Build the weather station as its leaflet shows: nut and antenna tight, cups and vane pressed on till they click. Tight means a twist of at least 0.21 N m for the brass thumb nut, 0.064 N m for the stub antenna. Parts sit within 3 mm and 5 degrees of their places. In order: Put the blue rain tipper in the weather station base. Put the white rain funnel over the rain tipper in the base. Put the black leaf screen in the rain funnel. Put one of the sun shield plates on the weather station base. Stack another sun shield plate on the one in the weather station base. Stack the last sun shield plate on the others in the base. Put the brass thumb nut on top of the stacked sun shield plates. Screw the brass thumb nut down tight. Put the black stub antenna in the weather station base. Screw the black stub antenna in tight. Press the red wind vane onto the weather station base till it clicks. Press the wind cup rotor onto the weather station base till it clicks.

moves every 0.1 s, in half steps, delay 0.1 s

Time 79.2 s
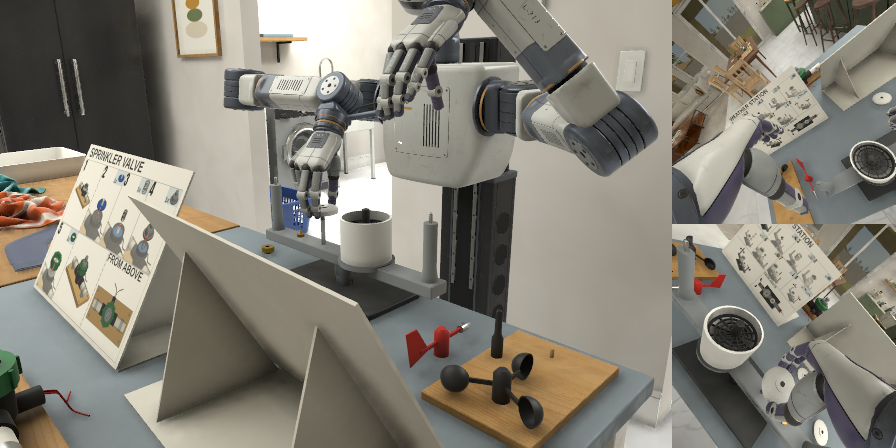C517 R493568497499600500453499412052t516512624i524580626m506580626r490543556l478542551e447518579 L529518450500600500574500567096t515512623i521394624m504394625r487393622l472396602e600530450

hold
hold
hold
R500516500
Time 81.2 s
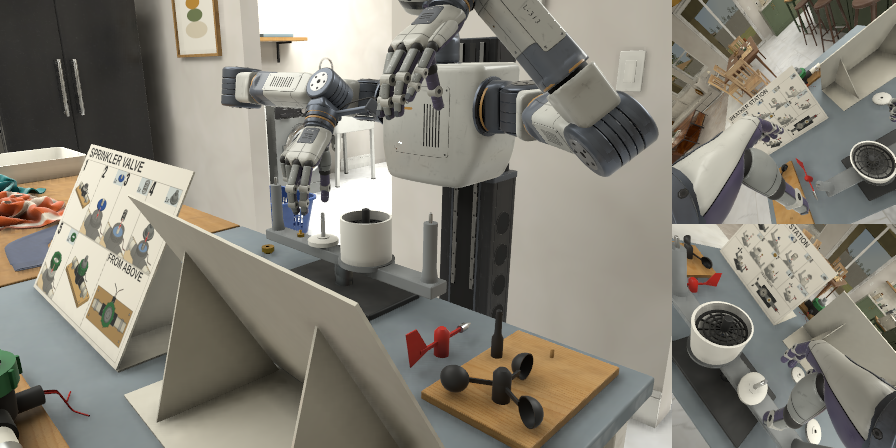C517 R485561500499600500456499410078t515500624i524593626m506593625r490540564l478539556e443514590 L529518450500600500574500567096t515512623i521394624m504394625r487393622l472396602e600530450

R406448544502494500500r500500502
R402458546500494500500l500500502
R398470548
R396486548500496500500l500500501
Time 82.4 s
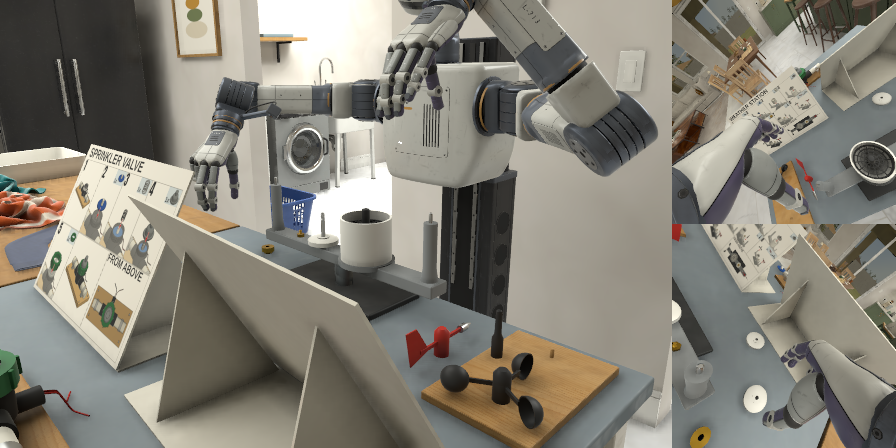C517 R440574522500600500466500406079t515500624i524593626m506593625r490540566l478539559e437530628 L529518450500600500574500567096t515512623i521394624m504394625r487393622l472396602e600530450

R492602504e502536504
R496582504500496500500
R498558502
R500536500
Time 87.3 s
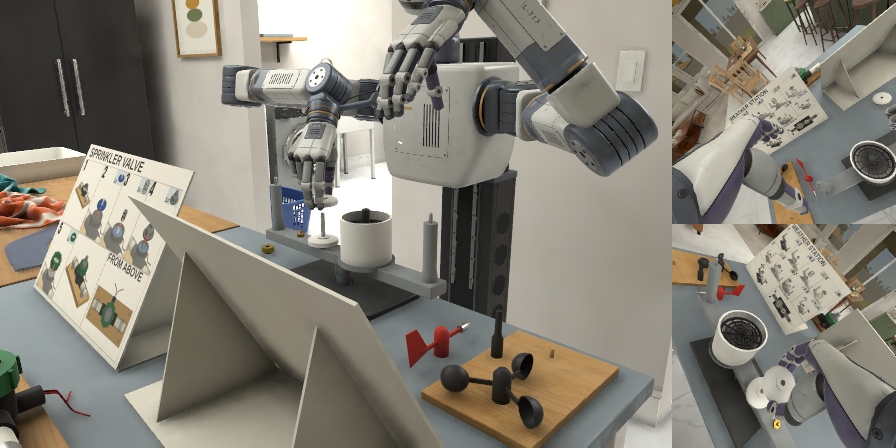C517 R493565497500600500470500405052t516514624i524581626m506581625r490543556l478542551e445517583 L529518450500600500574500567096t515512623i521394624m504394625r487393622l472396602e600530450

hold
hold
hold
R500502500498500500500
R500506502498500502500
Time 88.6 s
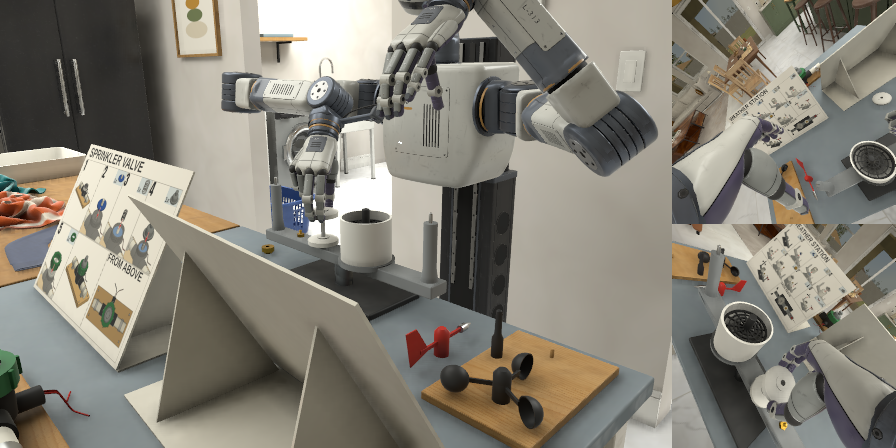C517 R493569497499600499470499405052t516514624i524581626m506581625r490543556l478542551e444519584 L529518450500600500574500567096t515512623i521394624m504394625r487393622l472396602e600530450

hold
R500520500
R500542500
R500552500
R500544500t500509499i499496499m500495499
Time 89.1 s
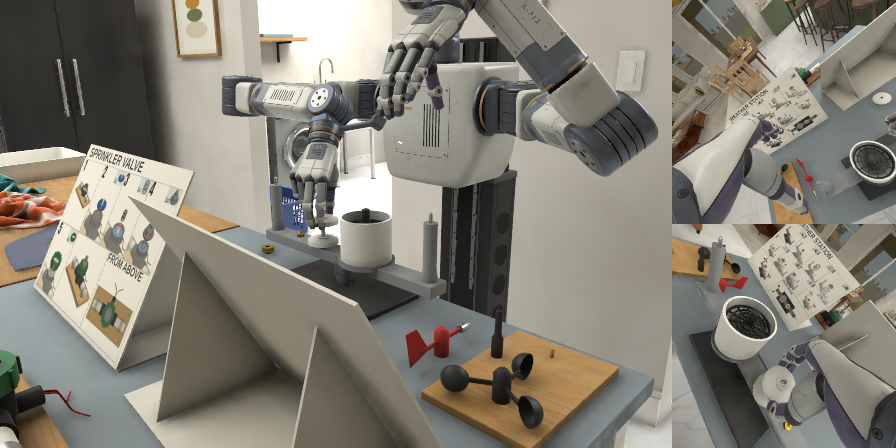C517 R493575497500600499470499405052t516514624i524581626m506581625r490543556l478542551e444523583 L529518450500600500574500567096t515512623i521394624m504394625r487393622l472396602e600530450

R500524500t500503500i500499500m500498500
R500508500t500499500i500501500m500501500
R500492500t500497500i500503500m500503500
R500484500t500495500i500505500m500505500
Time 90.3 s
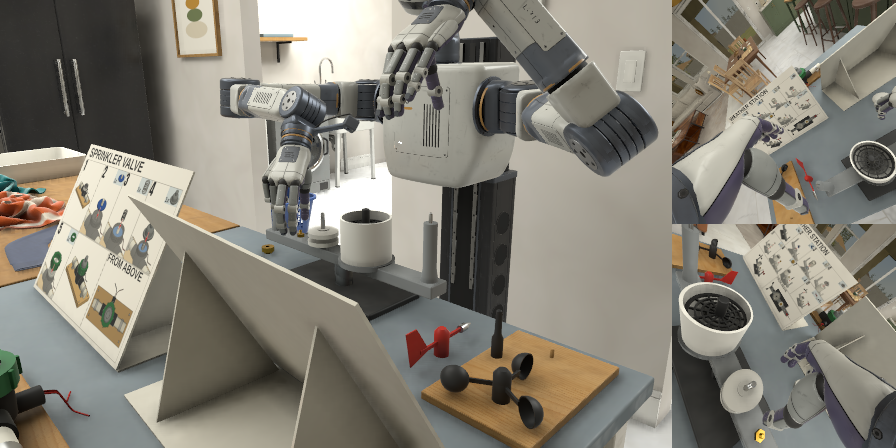C517 R476575492499600499476499403078t515500624i524593626m506594626r490541564l478540558e442524590 L529518450500600500574500567096t515512623i521394624m504394625r487393622l472396602e600530450

R398550470500492500500l501500501
R400550472500492500500r500499501
R404554472500492500500l500499501
R408556474500490500500
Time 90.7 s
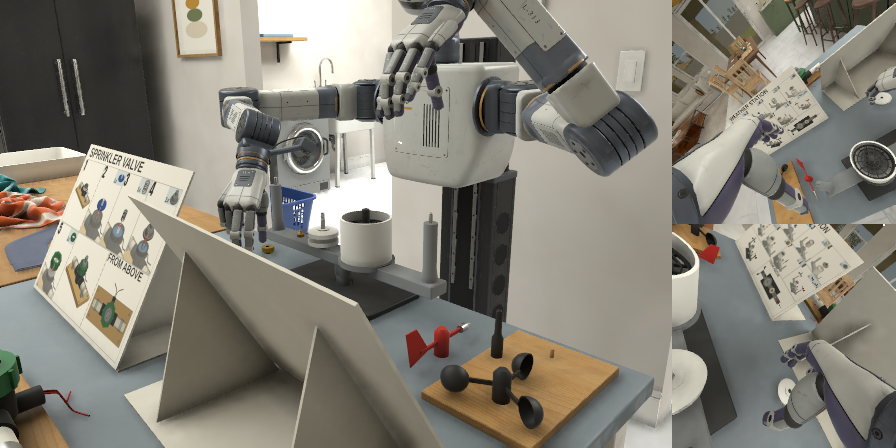C517 R456584487500600500482500402078t515500624i524593626m506594626r490540566l479539559e441530591 L529518450500600500574500567096t515512623i521394624m504394625r487393622l472396602e600530450

R426554478500492500500
R446548486498494500500
R470536492
R486524496500498502500
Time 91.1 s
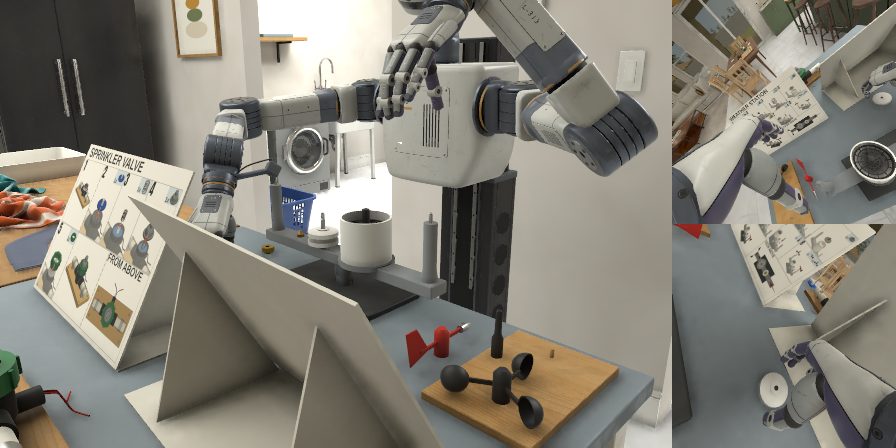C517 R445594483501600500486500401078t515500624i524593626m506594626r490540566l478539559e442536590 L529518450500600500574500567096t515512623i521394624m504394625r487393622l472396602e600530450

R496514498
R500510498
hold
hold
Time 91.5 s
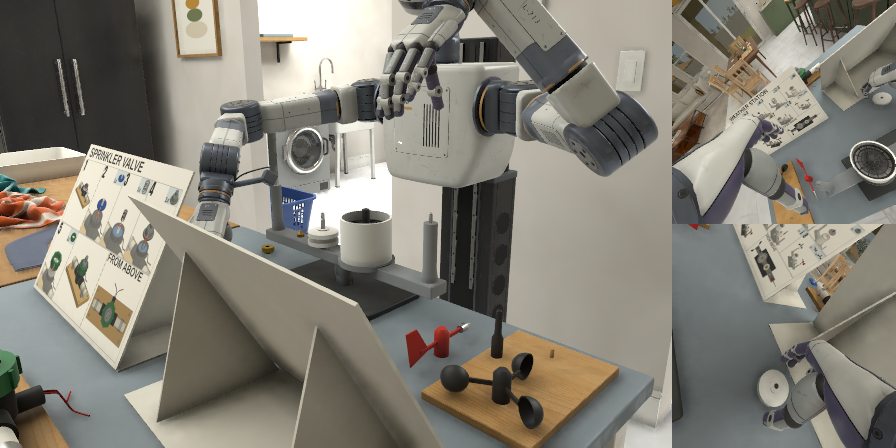C517 R444596483500600500487500401078t515500624i524593626m506594626r490540566l478539559e442537589 L529518450500600500574500567096t515512623i521394624m504394625r487393622l472396602e600530450

hold
R500510502
R500520502
R500528502500500498500
R500522500
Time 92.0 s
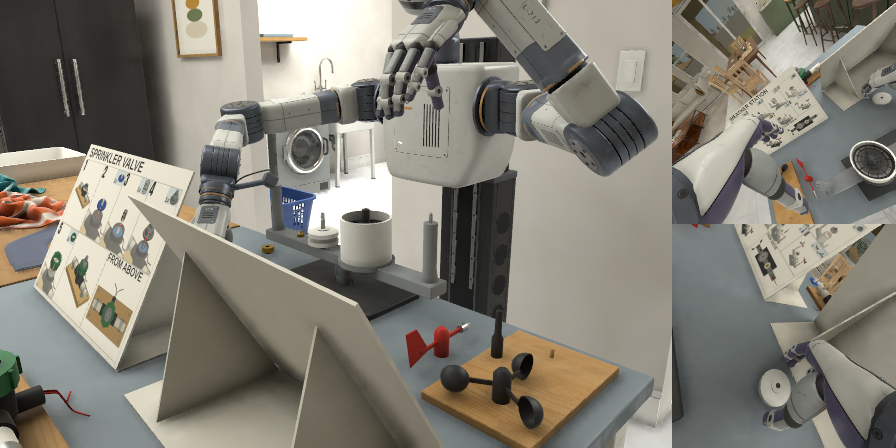C517 R444599483500600500486500401078t515500624i524593626m506594626r490540566l478539559e443539589 L529518450500600500574500567096t515512623i521394624m504394625r487393622l472396602e600530450

R500514500
hold
hold
Rt500507500i500495500m500494500
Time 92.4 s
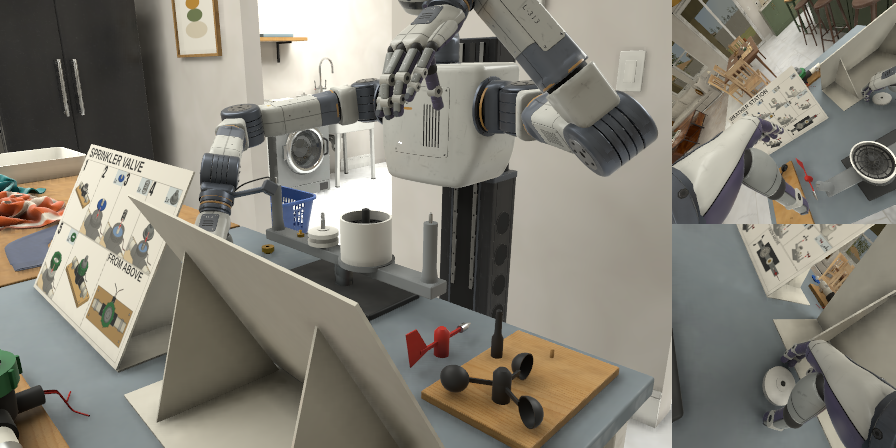C517 R444601483501600500486500401078t515500624i524593626m506594626r490540566l478539559e443540589 L529518450500600500574500567096t515512623i521394624m504394625r487393622l472396602e600530450

Rt500513500i500489500m500488500
Rt500512500i500489500m500488500
Rt500501500i499500500m500499500
Rt500506500i499498500m500498499r500500499l501501499
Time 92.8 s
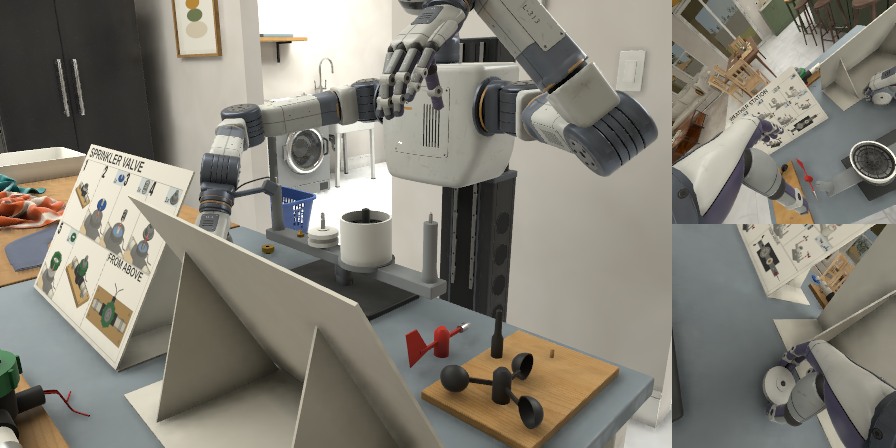C517 R444601483501600500486500401057t515511624i524583626m506583626r490540566l478539559e443540589 L529518450500600500574500567096t515512623i521394624m504394625r487393622l472396602e600530450

Rt500511500i499495500m500495499r500500497l501500497
Rt500513499i500493500m500493499l501501497
Rt500512498i500493499m500493499r500500497
Rm500493499r500500497l501501498
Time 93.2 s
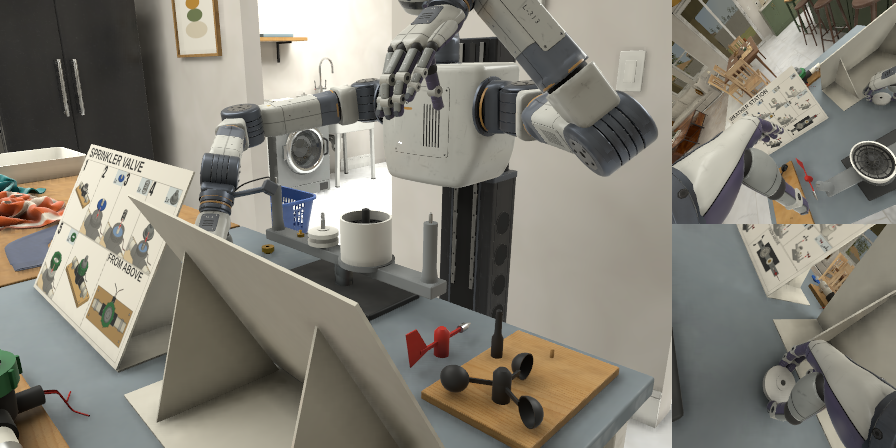C517 R444601483501600500486500401052t515514624i524581626m506582625r490540563l479540556e443540589 L529518450500600500574500567096t515512623i521394624m504394625r487393622l472396602e600530450

R500498500l500500498
R500492500t501512499m500493499r500500497l500500498
R504474500l500500498
R510454502r500501497l500501498
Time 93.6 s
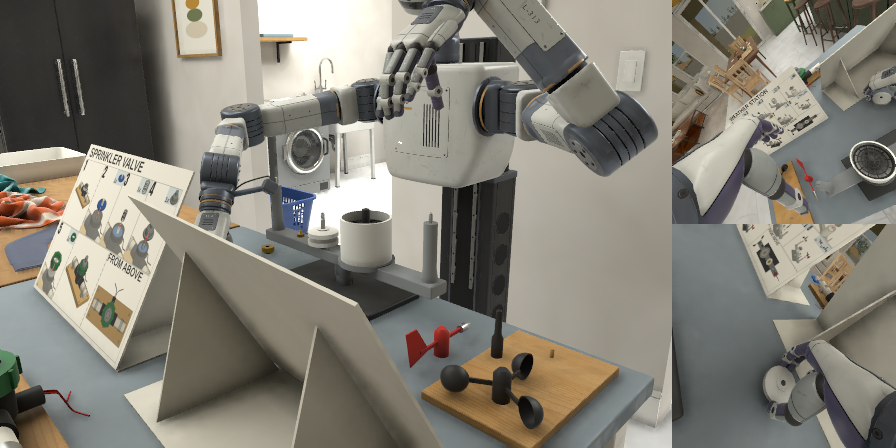C517 R444599483500600500486500401052t515514624i524581625m506581625r490540559l479540554e443539589 L529518450500600500574500567096t515512623i521394624m504394625r487393622l472396602e600530450

R530432508
R552418514
R570418520r500501498l500501498
R580424522
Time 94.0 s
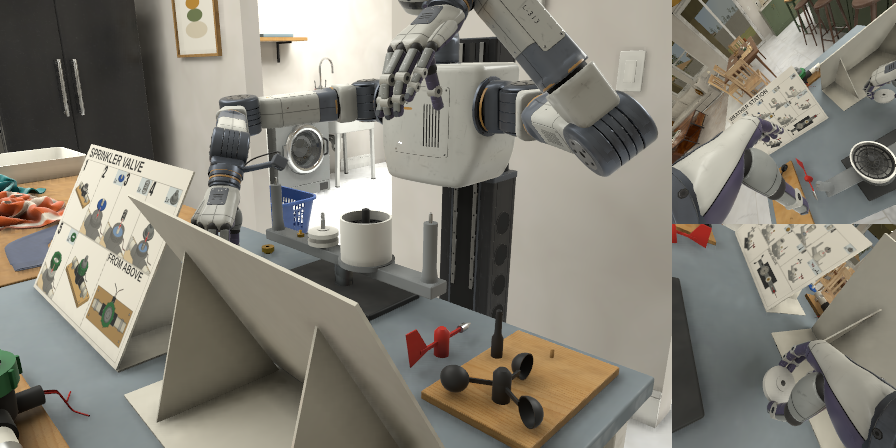C517 R453585486500600500486500401052t515514624i524581625m506581625r490541557l478541552e441531591 L529518450500600500574500567096t515512623i521394624m504394625r487393622l472396602e600530450

R588434524
R592438526t502513499r500502499
R594444528
R594446528
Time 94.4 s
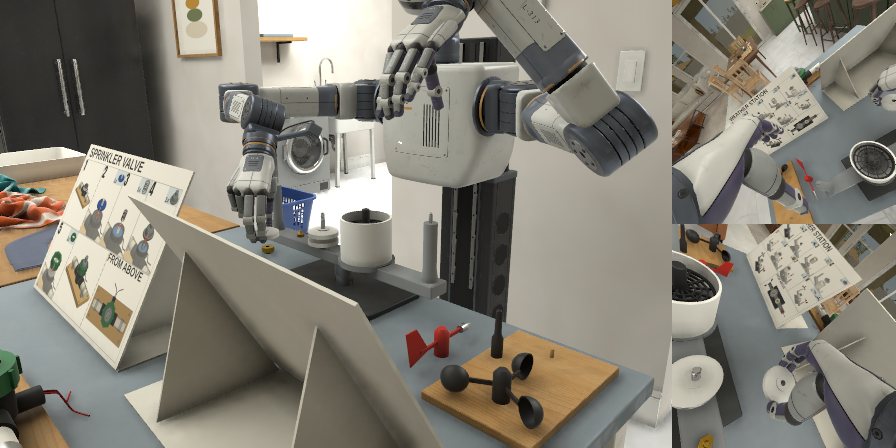C517 R470573491500600500486500401052t516514625i524581625m506581625r490543555l478542551e441524592 L529518450500600500574500567096t515512623i521394624m504394625r487393622l472396602e600530450

R596448526e510460482
R594454526e512460480
R580470522
R564486518
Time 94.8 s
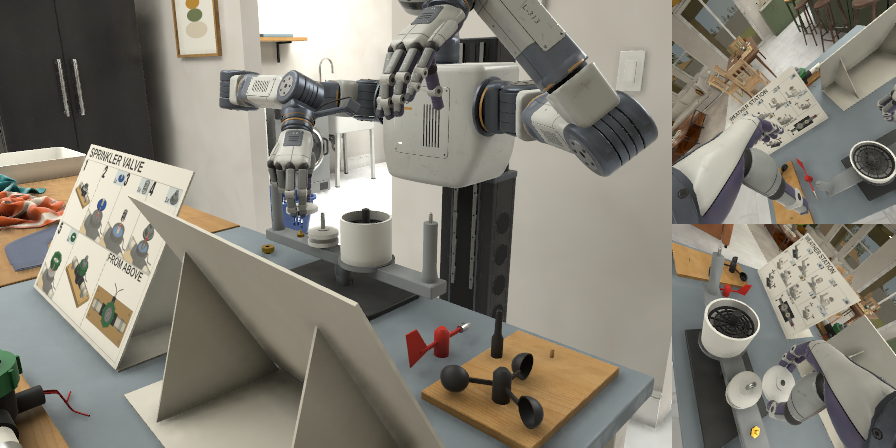C517 R488564496500600499486500401052t516514625i524581625m506581625r490543555l478542551e443517589 L529518450500600500574500567096t515512623i521394624m504394625r487393622l472396602e600530450

R538502510
R520510506t499513498
R508512502
R502510500
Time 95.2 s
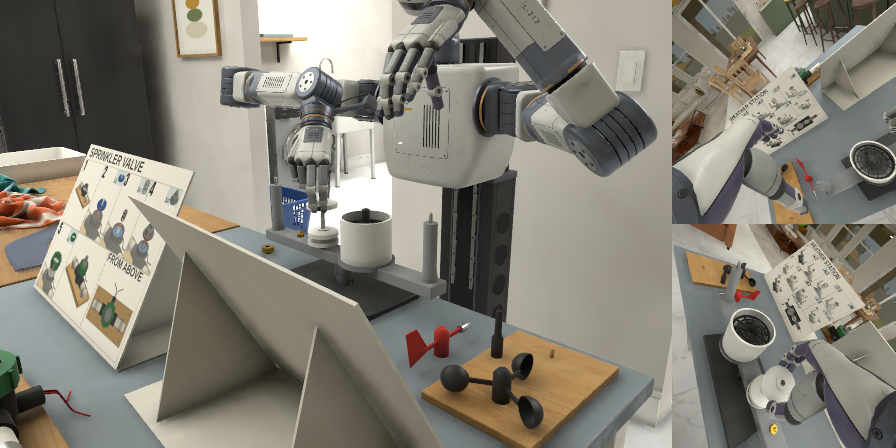C517 R493565497500600500486500401052t515514624i524581625m506581625r490543555l478542551e444517587 L529518450500600500574500567096t515512623i521394624m504394625r487393622l472396602e600530450

hold
R500502500
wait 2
R500502500500500502500
R500506500500500504500
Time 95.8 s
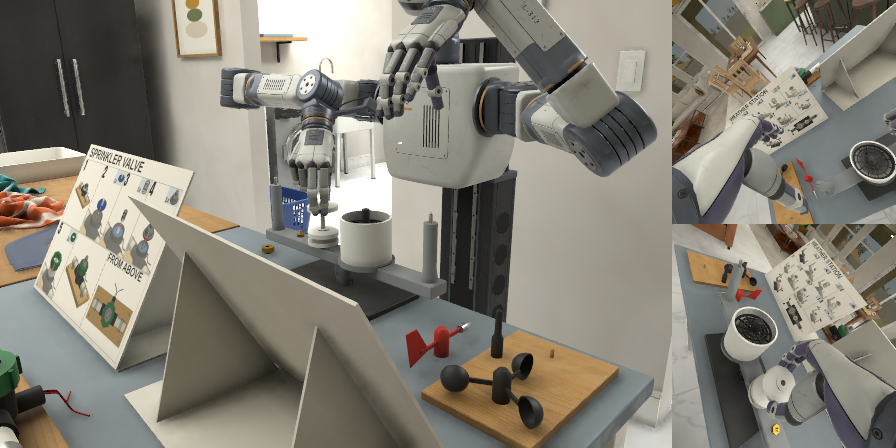C517 R493566497500600500486500401052t515514624i524581625m506581625r490543555l478542551e444517587 L529518450500600500574500567096t515512623i521394624m504394625r487393622l472396602e600530450

R500510502500500506500
R500510502
R500510500t501512499
R500510500
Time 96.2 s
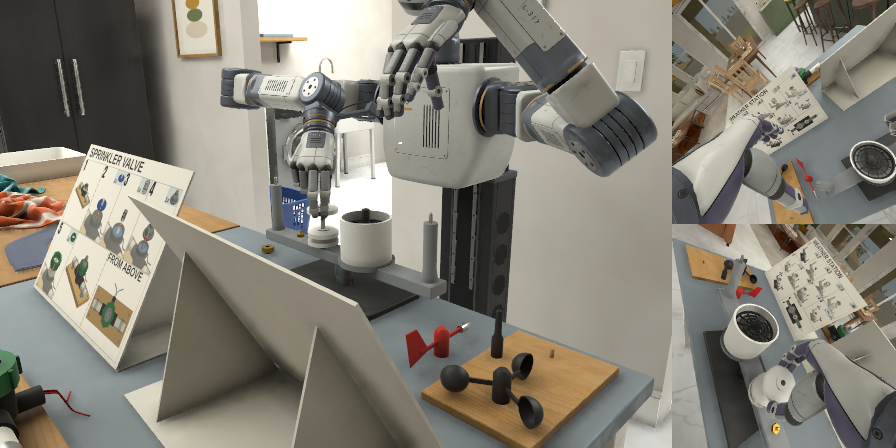C517 R493567497497600500486500401052t515514624i524581625m506581625r490543555l478542551e444518586 L529518450500600500574500567096t515512623i521394624m504394625r487393622l472396602e600530450

R500508500
hold
R500502500
hold
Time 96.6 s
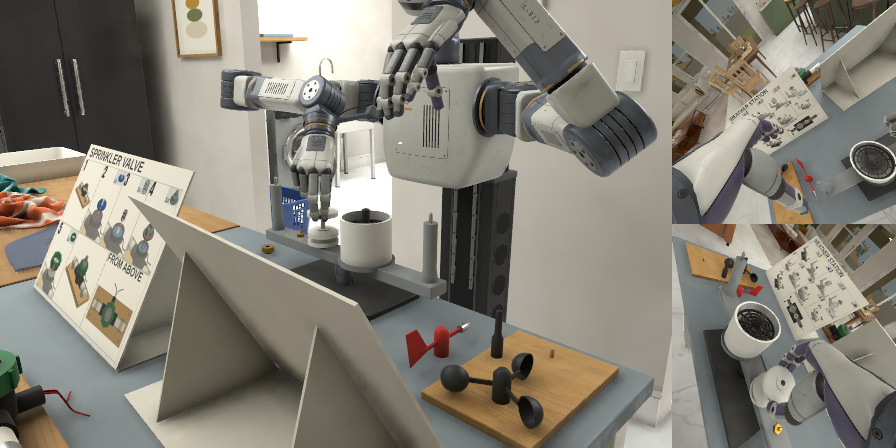C517 R493569497498600500486500401052t515514624i524581625m506581625r490543555l478542551e444518586 L529518450500600500574500567096t515512623i521394624m504394625r487393622l472396602e600530450

hold
R500512500
R500524500
R500532500
R500526500t501510499i499496500m500495499
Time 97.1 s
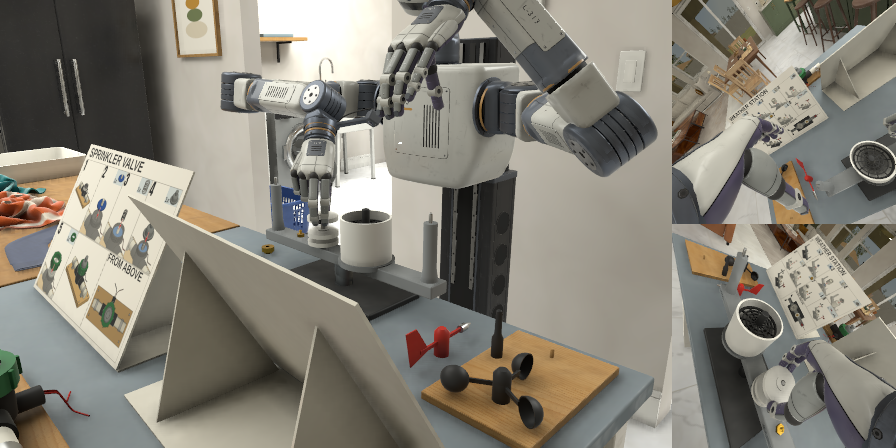C517 R493572497498600500486500401052t515514624i524581625m506581625r490543555l478542551e444520586 L529518450500600500574500567096t515512623i521394624m504394625r487393622l472396602e600530450

Rt500503500i500499500m500498500
R500502500t500499500i500501500m500501500
R500492500t500497500i500503500m500503500
R500484500t500495500i500505500m500505500
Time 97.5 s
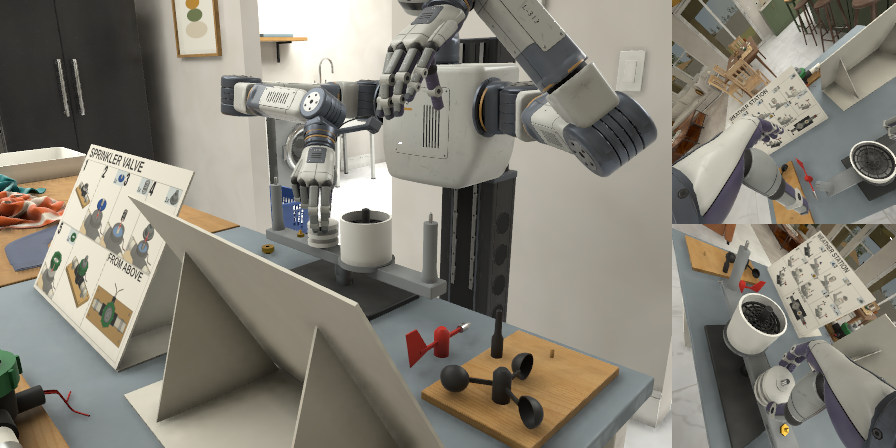C517 R493574497498600500486500401056t515512625i524583625m506583625r490543555l478542551e444521586 L529518450500600500574500567096t515512623i521394624m504394625r487393622l472396602e600530450

R500464500t500488500i500510500m500511500r500498504l500499504
R500442500500502500500t500491500i500508500m500508500l500499503
R498412502500504500500i500504500m500504500r500498507l501498505
R498392504500506500500r500499504l500499502
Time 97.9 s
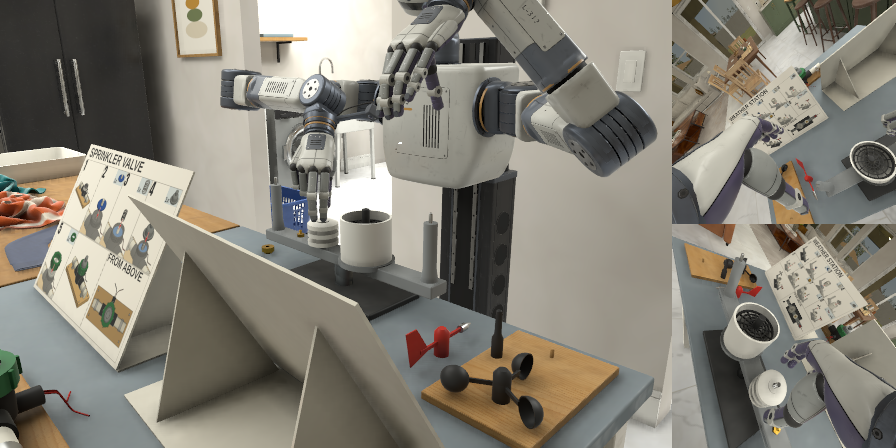C517 R493564497498600500485499401075t515502625i524592625m506592625r490541560l478540554e444515586 L529518450500600500574500567096t515512623i521394624m504394625r487393622l472396602e600530450

R494380508500508500500r500500504l500500502
R490380512500508498500r500500502l500500502
R484380520500508498500r500500502
R478384526500508500500t500505500i500494500m500494500r500499502l501499503
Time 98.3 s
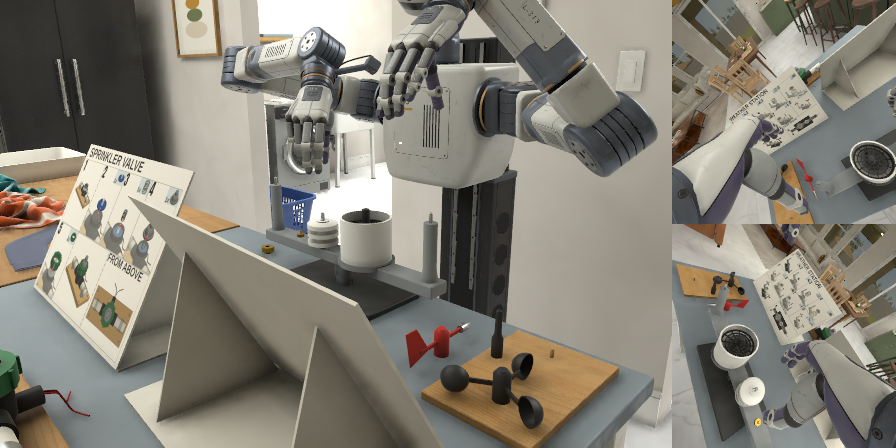C517 R491541500499600500480499402075t515501625i524592625m506592625r490541564l478540557e446504589 L529518450500600500574500567096t515512623i521394624m504394625r487393622l472396602e600530450

R470392540502508500500t500511500i500488500m500488500
R460402552502508500500t500511500i500488500m500488500
R448428568500508500500t500509500i500495500m500495500e488476574
R436458580500508500500t500503500i500497500m500497500e482492590
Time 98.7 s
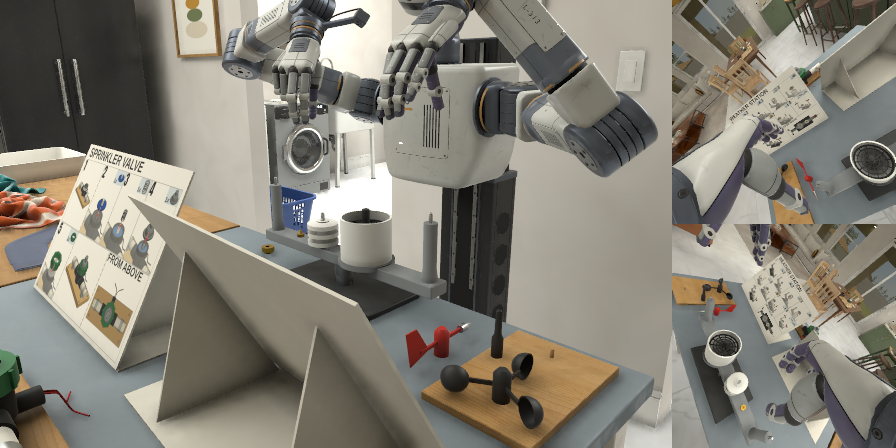C517 R484522509498600500475499403052t516513625i524580625m506580625r490540566l479539559e445497599 L529518450500600500574500567096t515512623i521394624m504394625r487393622l472396602e600530450

R430496588500508498500t499498500i500499500m500499500
R430526588500508498500t500502500i500497500m500496500
R438556578500508500500t500502500i500499500m500499500
R446578568502508500500t500505500i500498500m500498500
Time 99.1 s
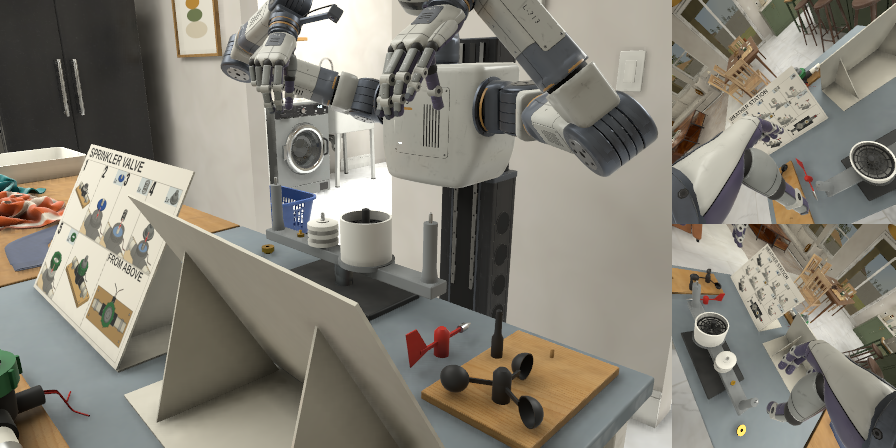C517 R471525525499600499470499405048t515514625i524578625m506577625r490540566l479539559e441502619 L528518451500600500574500567096t515512623i521394624m504394625r487393622l472396602e600530450

R458596556502508500500t500501500i500501500m500501500
R464608546502508500500
R472616536500508500500
R478618528500508500500e500550546
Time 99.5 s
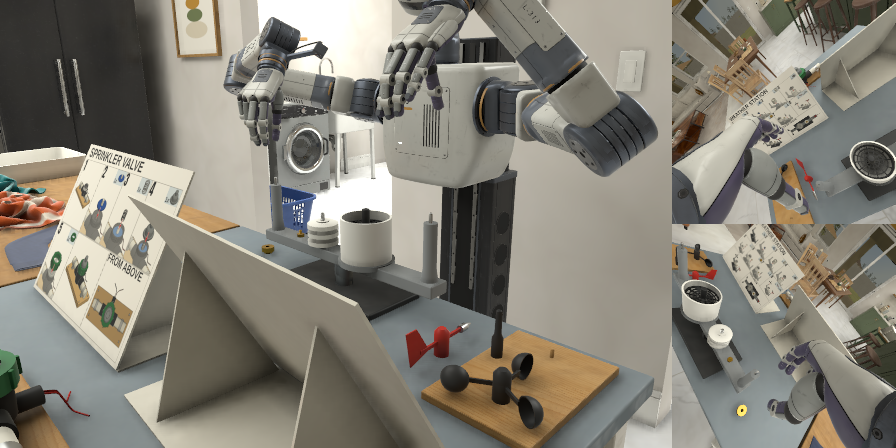C517 R464544535499600500465499406047t515516625i524578625m506578625r490540566l479539559e439514632 L529518450500600500574500567096t515512623i521394624m504394625r487393622l472396602e600530450

R484620522500508500500
R488620516500508500500
R490620512500508498500
R492620510500508498500
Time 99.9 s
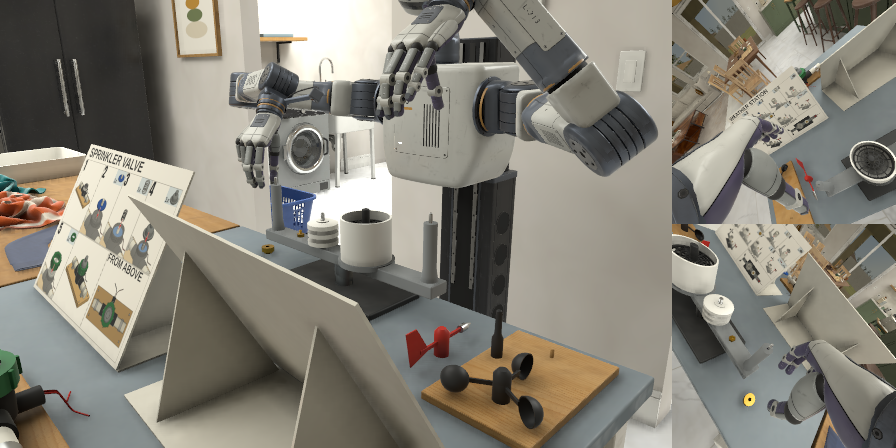C517 R461567538500600500460500408048t515516625i524578625m506578625r490540566l479539559e439524638 L529518450500600500574500567096t515512623i521394624m504394625r487393622l472396602e600530450

R494620508500508500500
R498616506500508500500
R500592502500506500500
R500570502500506500500e500526496
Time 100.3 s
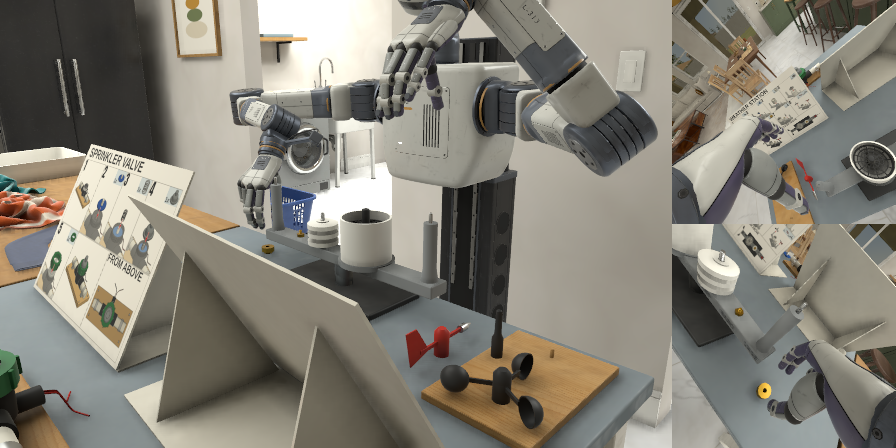C517 R460589540500600500455500411048t515516625i524578625m506578625r490540566l479539559e439534639 L529518450500600500574500567096t515512623i521394624m504394625r487393622l472396602e600530450

R500546500
R500532500
R500518500
hold
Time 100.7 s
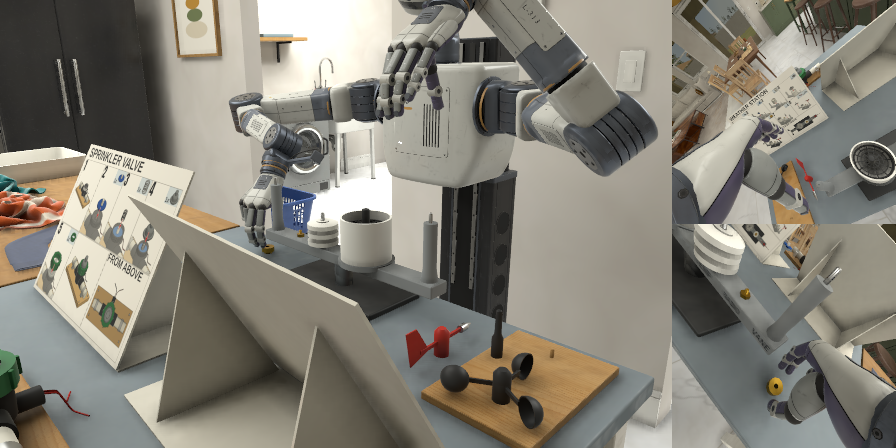C517 R460596539500600500454500411048t515516625i524578625m506578625r490540566l479539559e439536638 L529518450500600500574500567096t515512623i521394624m504394625r487393622l472396602e600530450

hold
hold
R498508500
R498518500
R498524500498502500500
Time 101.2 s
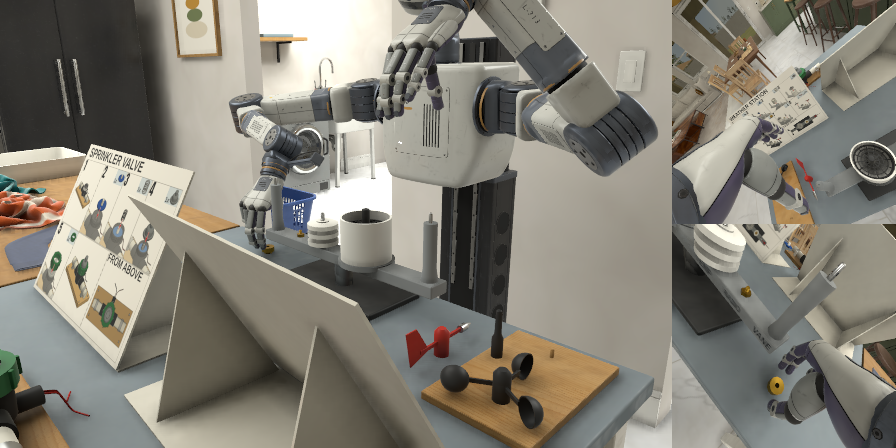C517 R460597540500600500454500411048t515516625i524578625m506578625r490540566l479539559e439537638 L529518450500600500574500567096t515512623i521394624m504394625r487393622l472396602e600530450

R500520500
hold
hold
R500500498
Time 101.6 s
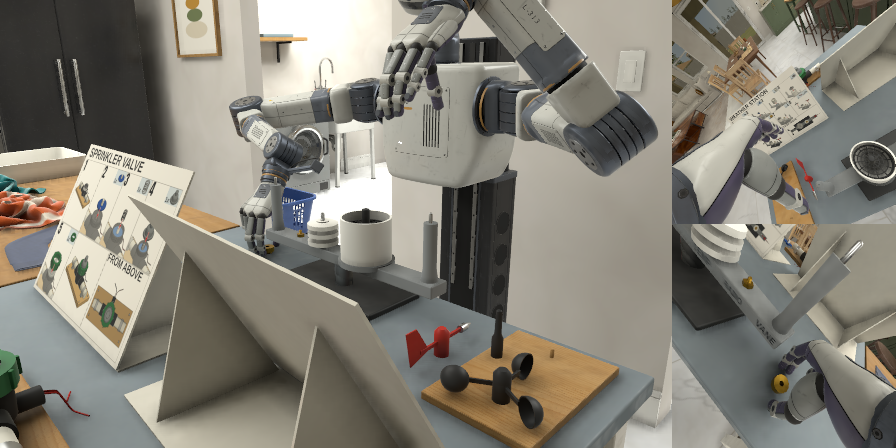C517 R460601540500600499453499412048t515516625i524578625m506578625r490540566l479539559e439539638 L529518450500600500574500567096t515512623i521394624m504394625r487393622l472396602e600530450

Rt500506500i500494500m500494500
Rt500512500i500488500m500488500
Rt500512500i500488500m500488500
Rt500501500i500499500m500499500
Rt500506498i500497499m500497498r500501499l500500499
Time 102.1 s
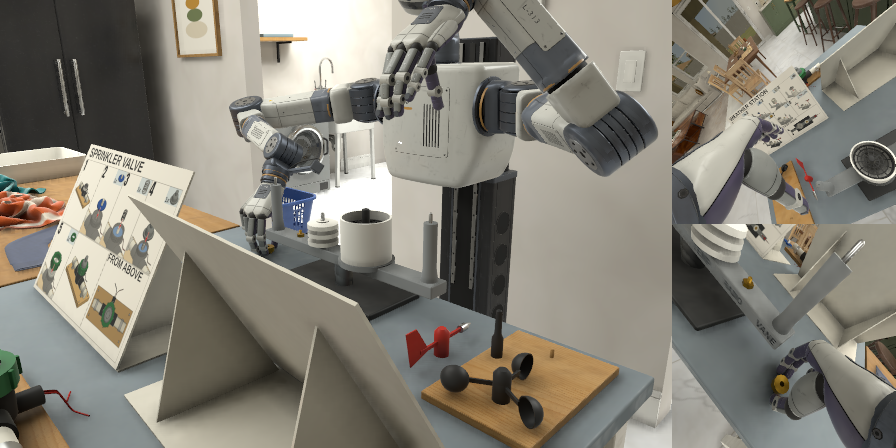C517 R460601539500600499453499412026t515526625i524567626m506567626r490540566l479539559e439539638 L529518450500600500574500567096t515512623i521394624m504394625r487393622l472396602e600530450

Rt501511497i499494499m500494498r500500497l500500497
Rt501513497i499492499m500492498l501500497
Rr500500497
Rr500500497l501501498
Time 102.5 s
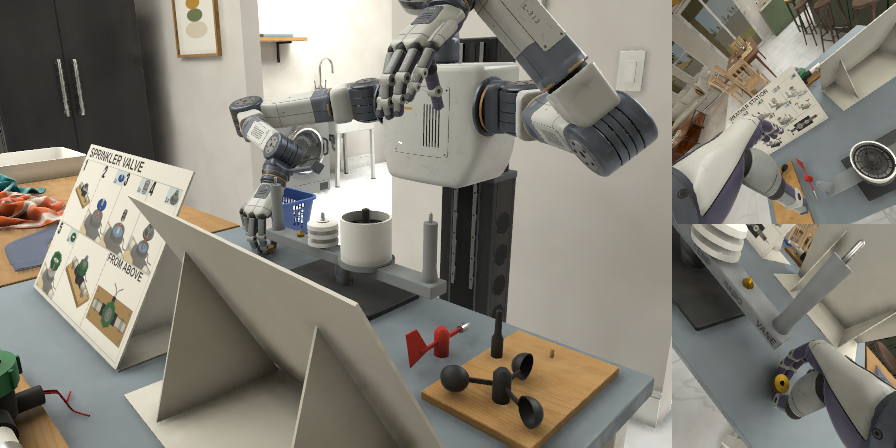C517 R460601539500600499453499412022t515528624i523566625m507566625r490540563l479539557e439539638 L529518450500600500574500567096t515512623i521394624m504394625r487393622l472396602e600530450

R500498502l500500498
R500492500r500500497l500500498
R500470500500496500500l500500498
R500444498500494500500r500501497l500501498
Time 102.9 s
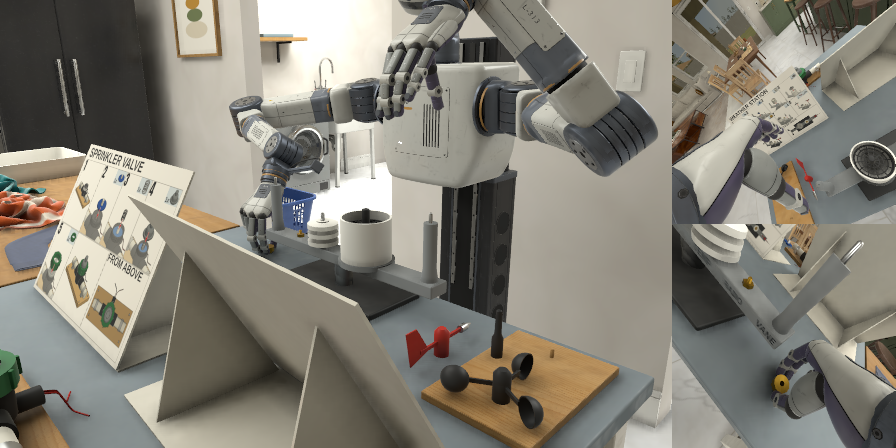C517 R460600539500600499453499412022t515528624i523565625m507566625r491540560l479539554e439538638 L529518450500600500574500567096t515512623i521394624m504394625r487393622l472396602e600530450

R500414498500490500500
R502392498500486500500
R504380496500484500500r499501499l500501499
R506378494502484500500e500440500
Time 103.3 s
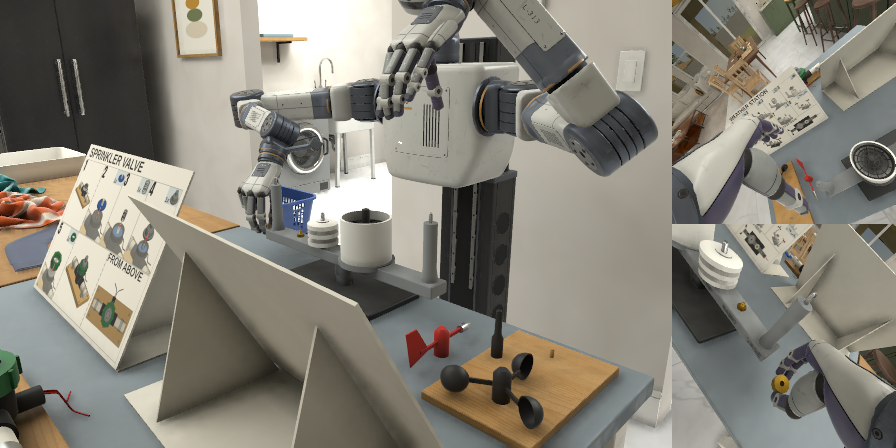C517 R460583539500600499460499408022t515528624i523565625m507566625r491541558l479540552e439530640 L529518450500600500574500567096t515512623i521394624m504394625r487393622l472396602e600530450

R508376490502484500500
R510376486500482500500t500511497r500501499l500501499
R512378482500482500500
R516380480500484500500
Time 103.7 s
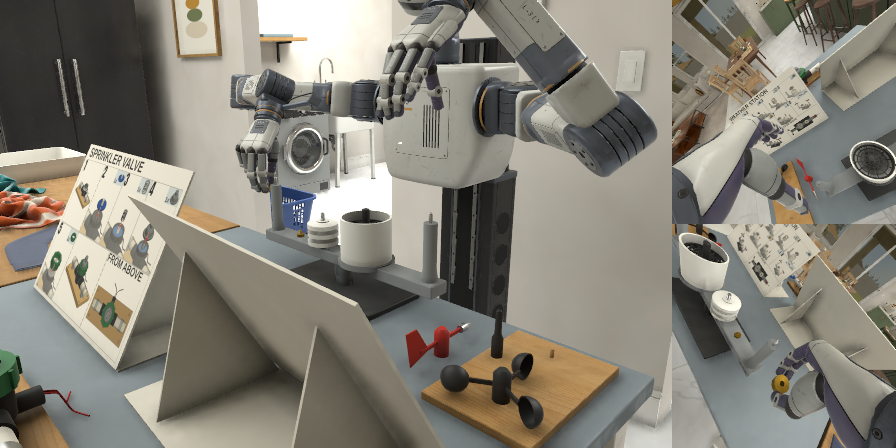C517 R462559537500600499470499404022t515528624i523565625m507566625r490542556l478542551e439519638 L529518450500600500574500567096t515512623i521394624m504394625r487393622l472396602e600530450

R520382474500484500500
R524386468500484498500e502444452
R530390458500484498500
R538396450500484500500
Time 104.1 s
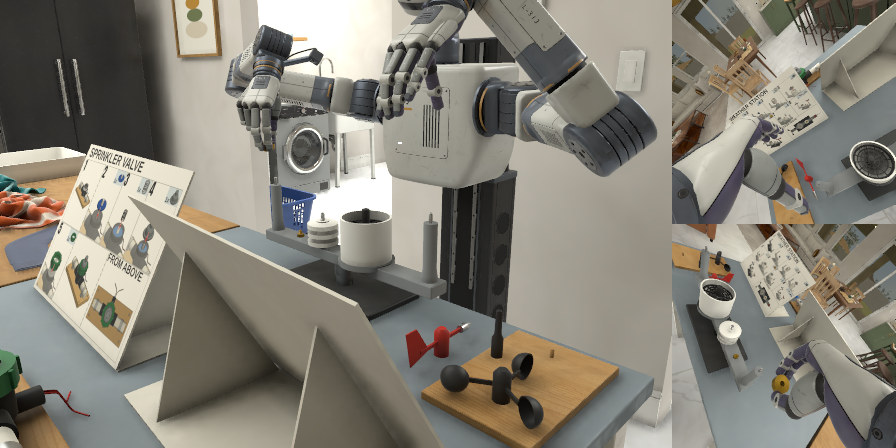C517 R466537532500600499481499402022t515528624i523565625m507566625r490542556l478542551e439509629 L529518450500600500574500567096t515512623i521394624m504394625r487393622l472396602e600530450

R550410436500484500500
R558430424500484500500t500507499i500497499m499496499r500501499
R564456414500484500500
R568484412500484500500e522470402
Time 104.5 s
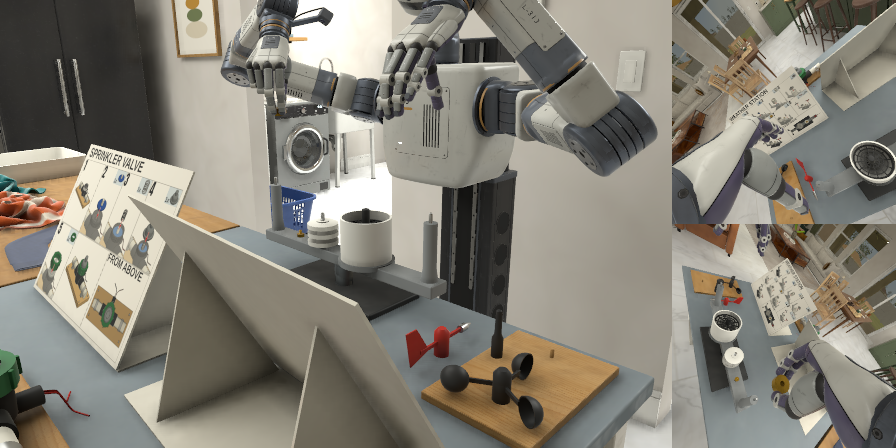C517 R476521519500600500492500400023t515528624i524565625m506566625r490543556l478542551e442500611 L529518450500600500574500567096t515512623i521394624m504394625r487393622l472396602e600530450

R566518416500484500500e520486412
R558550426500486500500
R546582440498486500500t501509497m500495498
R534602454498486500500t501510497i499496499
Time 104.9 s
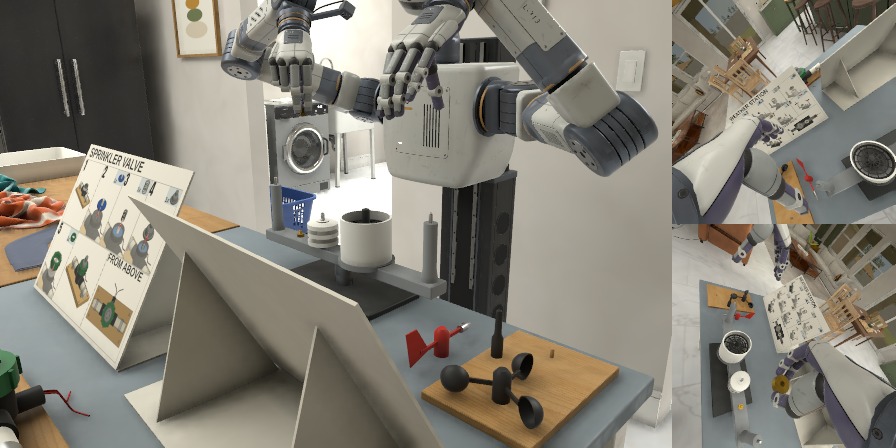C517 R488525504500600501502501400023t515528624i524565625m506566625r490543555l478542551e445500595 L529518450500600500574500567096t515512623i521394624m504394625r487393622l472396602e600530450

R522616470498484500500t501511497m500494498
R516616480498484500500i499494499m500493498
R510618488500484500500
R508610492500484500500t500510498i499495499m500494498
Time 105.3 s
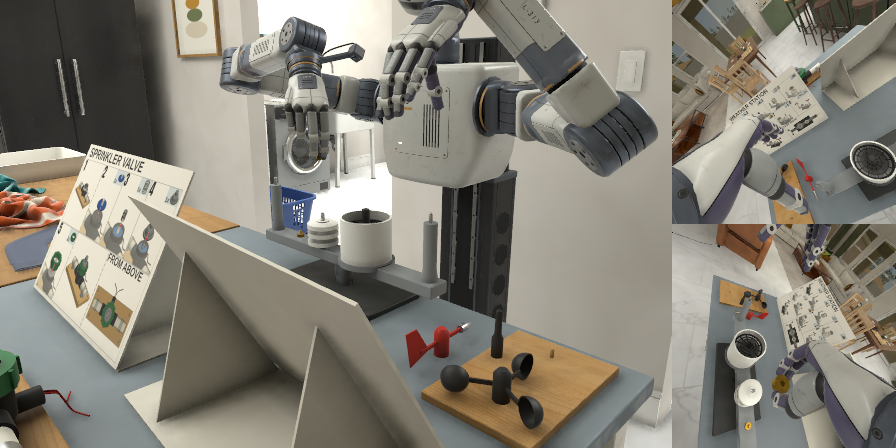C517 R492547498500600500512500401022t515528624i524565625m506566625r490543555l478542551e443512590 L529518450500600500574500567096t515512623i521394624m504394625r487393622l472396602e600530450

R504588496500488500500t500508498i500497499m500495498
R502564498498492500500e494530504
R500540500498496500500
R500526500500496500500i499497499
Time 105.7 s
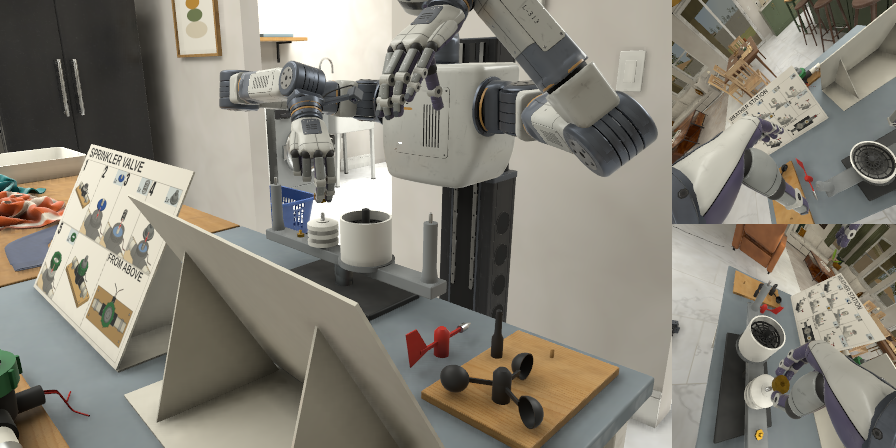C517 R493563497500600500520500402022t515528624i524565625m506566625r490543555l478542551e442519590 L528518450500600500574500567096t515512623i521394624m504394625r487393622l472396602e600530450

R500514500
hold
hold
hold
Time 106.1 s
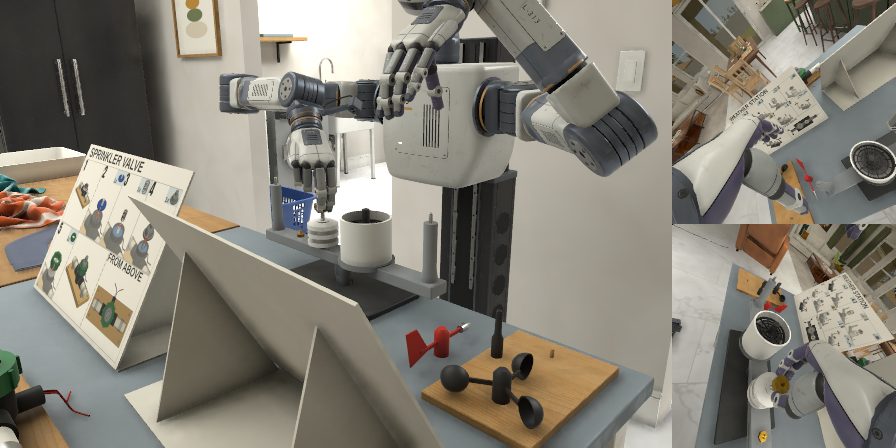C517 R493565497500600500521500402022t515528624i524565625m506566625r490543555l478542551e442521590 L529518450500600500574500567096t515512623i521394624m504394625r487393622l472396602e600530450

hold
R502502502
R502506502500500502500
R502510502500500504500
R502510500
R502510500
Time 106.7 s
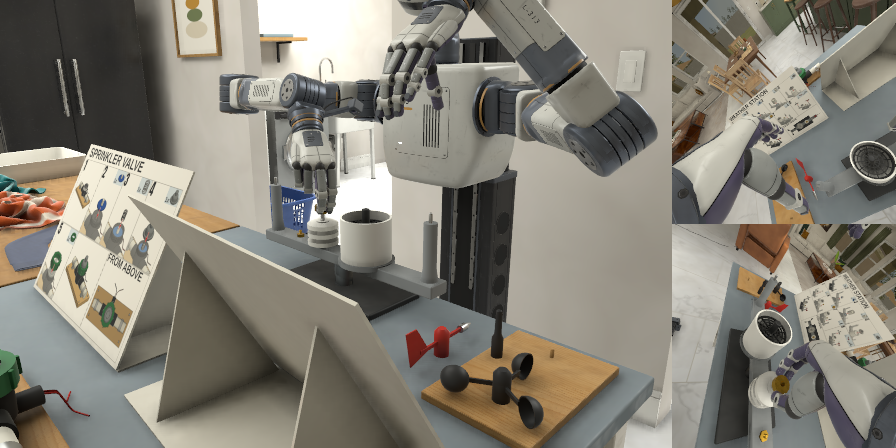C517 R493567497498600500521500402022t515528624i524565625m506566625r490543555l478542551e442521590 L529518450500600500574500567096t515512623i521394624m504394625r487393622l472396602e600530450

R500510500
R500510500
R500508500
R500506500
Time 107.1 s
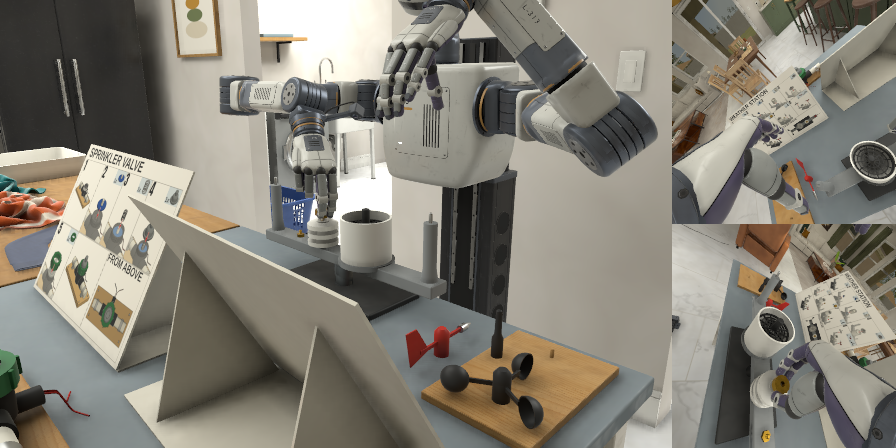C517 R493569497498600500521500402022t515528624i524565625m506565625r490543555l478542551e442522590 L529518450500600500574500567096t515512623i521394624m504394625r487393622l472396602e600530450

R500504500
R500500500t500510498i500496499m501495498
hold
hold
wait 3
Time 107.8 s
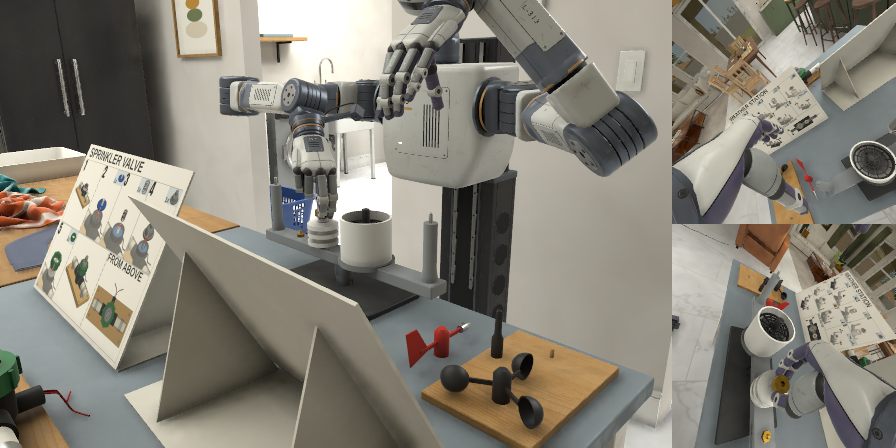C517 R493569497498600500521500402022t515528624i524564625m507566625r490543555l478542551e442522590 L529518450500600500574500567096t515512623i521394624m504394625r487393622l472396602e600530450

R500500500500516498500t500508498i499498499
R500500500498532498500
R500500498498542498500
R500500498500542500500
